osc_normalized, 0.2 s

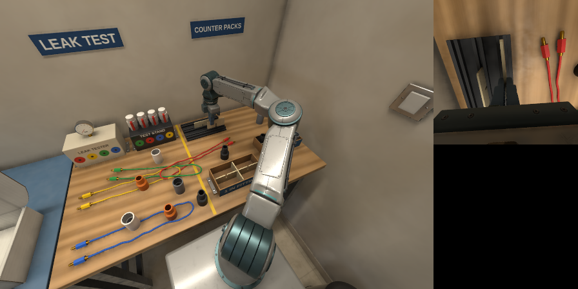R 625 -157 73, 0 0 -100, -100 3 0, 3. Base. Head -26 46. Camera -4 115 608, 63 -30 -72, -43 -90 0

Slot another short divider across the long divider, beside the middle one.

[-0.099, 0.025, 0.200, 0.000, -0.002, -0.149, 1.00, 0.000, 0.000, 0.000, 0.000, 0.000]
